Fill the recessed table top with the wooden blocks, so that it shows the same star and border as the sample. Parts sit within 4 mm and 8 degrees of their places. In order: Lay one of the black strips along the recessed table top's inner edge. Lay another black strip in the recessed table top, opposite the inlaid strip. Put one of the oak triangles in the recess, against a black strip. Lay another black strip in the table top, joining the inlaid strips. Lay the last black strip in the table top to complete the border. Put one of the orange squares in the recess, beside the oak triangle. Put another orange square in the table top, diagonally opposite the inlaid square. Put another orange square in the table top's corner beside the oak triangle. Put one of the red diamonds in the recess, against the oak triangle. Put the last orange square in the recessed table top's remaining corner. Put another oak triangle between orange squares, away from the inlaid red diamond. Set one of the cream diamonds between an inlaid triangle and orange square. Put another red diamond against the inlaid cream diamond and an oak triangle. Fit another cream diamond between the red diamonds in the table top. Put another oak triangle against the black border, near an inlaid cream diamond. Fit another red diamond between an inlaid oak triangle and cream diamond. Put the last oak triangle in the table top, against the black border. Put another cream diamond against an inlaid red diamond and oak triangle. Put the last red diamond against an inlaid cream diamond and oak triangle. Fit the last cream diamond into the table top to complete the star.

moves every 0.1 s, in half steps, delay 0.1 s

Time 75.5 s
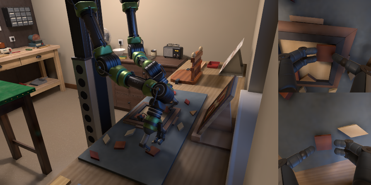C523 R508637418500600500567500574044t500469630i512530631m488530630e457564490 L529634497500600500589500453034t500526628i512475631m488475631e490569587

R498518504 L501510503
R498516504498498499500 L503512503
R499514502 L507512503
R499510502
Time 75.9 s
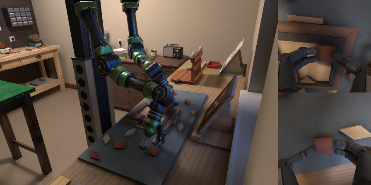C523 R508640418500600500566500575044t500469630i512530631m488530630e458564489 L530635497500600500589500453034t500526628i512475631m488475631e490569588

R499506502500500500500t500504500i500495499m500496500 L503506503t500495498i500503499m500504499
Rt500505500m500495500 Lt500498500i500501500m500501500
Rt500505500i500495500 Lt500501500i500499500m500499500
Rt500501500i500499500m500500501 Lt500503500i500498500m500498500
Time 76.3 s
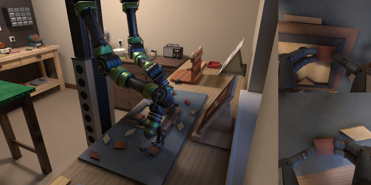C523 R507641418500600500566500575039t500471630i512527631m488528631e458564489 L530637497500600499589500453034t500526629i512475631m488475631e490569587

Rt500503498i500498499m500499499 Li500497500m500497500
Rt500504498i500497499m500498499 Lt500503500
Rt500505498i500496499m500497499
hold
hold
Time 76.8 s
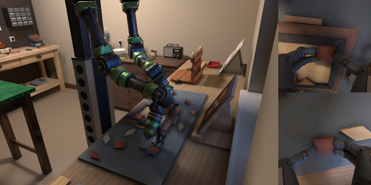C523 R507641418500600500566500575037t500473629i512527631m488527630e458564489 L531637497500600499589500454039t500528628i512472631m488472631e490569587

R499498502t500502500i500497499 Lt500501501
R499498502t500503500 L499498502
R499496502 L499496502t500501501
R499492502i500496499m500497499 L499492502
R498482504t500503499 L499482502t500501500
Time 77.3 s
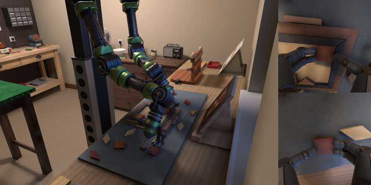C523 R508641418500600500566500575034t500475628i512526631m488526630e458564489 L531636497500600499589500453040t500529629i512472631m488472631e490569587

R499468506t500504498i500495499m500496499 L498472504i500499500m500499500
R502452516500498500500t500505498m500496499 L497470512500494500500
R505444535500496500500t500506498 L495474522500488500500t500496501i500504500m500504500
R511450566500492500500t500507497i500495498m500495499 L490484544500476500500i500505500m500505500
